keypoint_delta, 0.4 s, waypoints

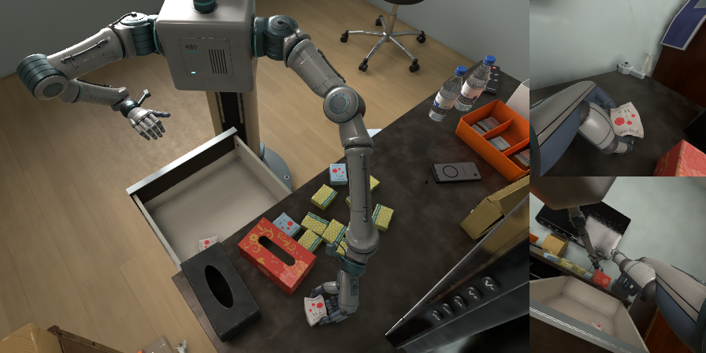R -375 899 780, 62 63 -47, 36 -76 -54, 0, tips 65 96 79, 22 70 106, 5 73 112, -12 68 107, -31 62 93. L 111 941 209, -67 72 -21, -31 0 95, 27, tips 15 -10 122, 15 -69 123, 7 -36 85, -8 -31 76, -18 -32 69. Camera 1555, -3 83 56, 100 3 0

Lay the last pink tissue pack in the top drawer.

R500501501500498498499498498t500500500i500501500m501500500l501500499 L500456499505500488496501516t500498499i501505499m500500500r500500499l500500500
